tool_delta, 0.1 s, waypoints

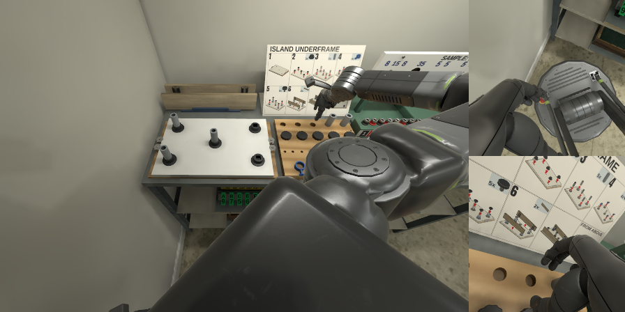R 343 480 562, -1 100 1, 32 0 95, 47, tips 15 15 125, 24 78 125, 6 78 125, -10 40 66, -22 39 60. L -179 627 -105, 68 71 -17, 56 -66 -51, 96, tips 15 12 123, 21 -106 124, 4 -106 125, -13 -107 122, -28 -104 102. Base. Head -46 54. Camera 1417, 1 81 58, 100 -1 0

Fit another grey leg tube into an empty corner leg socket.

R430543510500499503499t500500500i500500500m500499500r500500499l500500500 L500500500500500501500 B500500500 E501499
